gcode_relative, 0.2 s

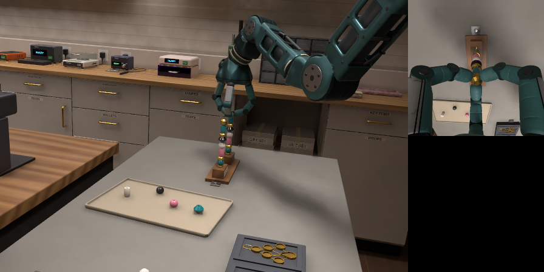R 375 -438 1018, 0 -1 -100, -76 66 0, 13, tips 0 -14 136, 13 8 136, -13 8 136. Camera 377 664 1265, 6 -96 -27, -99 -8 6

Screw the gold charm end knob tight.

G91 G1 X0.0 Y0.0 Z0.0 A0.0 B0.0 C0.2 S12.1
M100 (thumb) 0.0 -1.5 1.0
M100 (index) 3.6 1.8 2.1
M100 (middle) -2.6 1.8 2.0
